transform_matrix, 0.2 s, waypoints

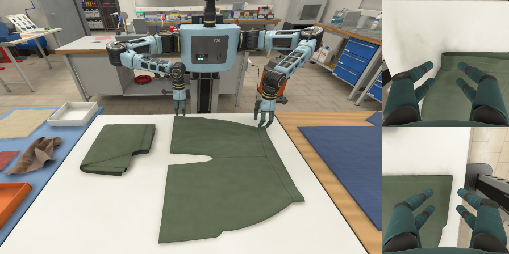R 315 -163 58, 0 1 -100, -100 1 0, 44, tips 19 -30 131, 19 30 131, -19 30 131, -19 -30 131. L 429 243 58, 0 0 -100, 100 -1 0, 44, tips 19 30 131, 19 -30 131, -19 -30 131, -19 30 131. Base. Camera 1107 -108 571, -78 0 -62, 1 100 -1
right matrix: -0.005 -1.000 -0.002 0.315 -1.000 0.005 0.006 -0.163 -0.006 0.002 -1.000 0.058; gripper: 0.044; thumb: 0.019 -0.030 0.131; index: 0.019 0.030 0.131; middle: -0.019 0.030 0.131; ring: -0.019 -0.030 0.131
left matrix: 0.006 1.000 0.001 0.429 1.000 -0.006 0.002 0.243 0.002 0.001 -1.000 0.058; gripper: 0.044; thumb: 0.019 0.030 0.131; index: 0.019 -0.030 0.131; middle: -0.019 -0.030 0.131; ring: -0.019 0.030 0.131
base: 0.000 0.000 0.000

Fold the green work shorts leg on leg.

right matrix: -0.006 -1.000 -0.001 0.315 -1.000 0.005 0.007 -0.164 -0.007 0.001 -1.000 0.041
left matrix: 0.006 1.000 0.002 0.430 1.000 -0.006 0.003 0.244 0.003 0.002 -1.000 0.041
